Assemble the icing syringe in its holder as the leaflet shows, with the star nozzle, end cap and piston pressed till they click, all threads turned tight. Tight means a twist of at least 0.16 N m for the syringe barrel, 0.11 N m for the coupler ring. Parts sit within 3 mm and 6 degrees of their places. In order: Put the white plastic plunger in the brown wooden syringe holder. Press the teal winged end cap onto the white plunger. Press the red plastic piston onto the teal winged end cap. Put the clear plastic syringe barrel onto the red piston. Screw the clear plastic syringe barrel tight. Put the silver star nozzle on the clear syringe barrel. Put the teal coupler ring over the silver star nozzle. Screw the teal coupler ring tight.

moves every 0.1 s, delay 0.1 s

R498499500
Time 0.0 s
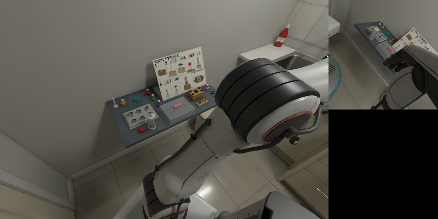C547 R604618335500600500422500562136t521485675i530648677m506649678r482650673l460647646e536537290 E449547

B500497496
B501490487
B502479475
B502468463
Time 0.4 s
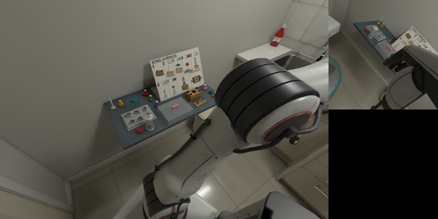C547 R604618336500600500422500562136t521485675i530648677m506649678r482650673l460647646e535537290 E449547

B502459451
B502452441
B503446433
B502442428
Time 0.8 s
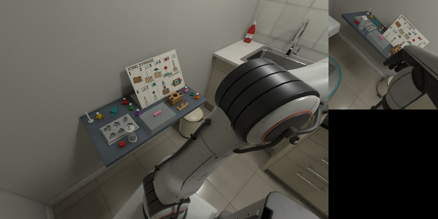C547 R604618335500600500422500562136t521485675i530648677m506649678r482650673l460647646e534537288 E449547

B502439426
B502438424
B502440427
B502443430
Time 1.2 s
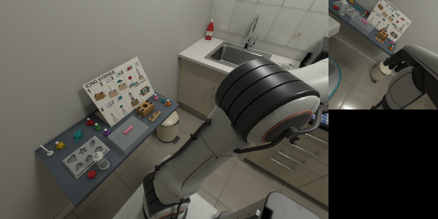C547 R604618335499600500422499562136t521484675i530648677m506649678r482650673l460647646e534537287 E449547

B502449437
B502455444
B502462453
B502472465
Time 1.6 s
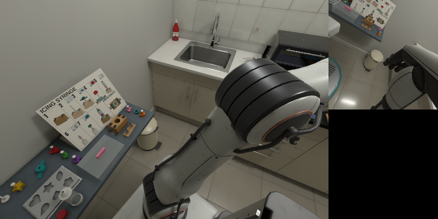C547 R604618335499600500422499562136t521484675i530648677m506649678r482650673l460647646e536537289 E449547

B501482478
B501493491
hold
hold
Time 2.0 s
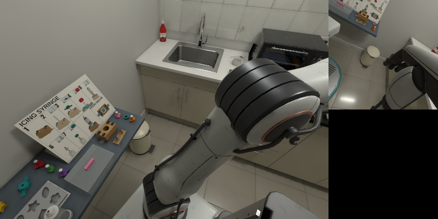C547 R604618335499600500422499562136t521484675i530648677m506649678r482650673l460647646e536537290 E449547

hold
R500500501
hold
hold
